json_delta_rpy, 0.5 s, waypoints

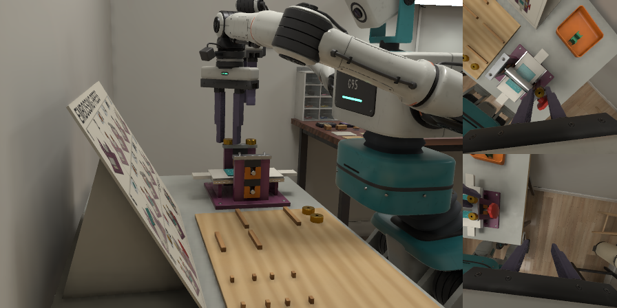R 313 -325 992, -1 0 -100, 1 -100 0, 60. L 408 -96 925, 0 0 -100, 79 -61 0, 31. Base. Camera 602 976 1122, -18 -96 -21, -98 18 2

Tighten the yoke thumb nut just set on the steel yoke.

{"right": {"position": {"x": -0.1, "y": -0.1, "z": 0.2}, "rotation": {"roll": 0.1, "pitch": -0.1, "yaw": 0.0}}, "left": {"position": {"x": -0.1, "y": -0.1, "z": -0.3}, "rotation": {"roll": 0.0, "pitch": -0.1, "yaw": 68.0}}, "base": {"forward": 0.1, "left": 0.0, "turn_left": 0.0}}
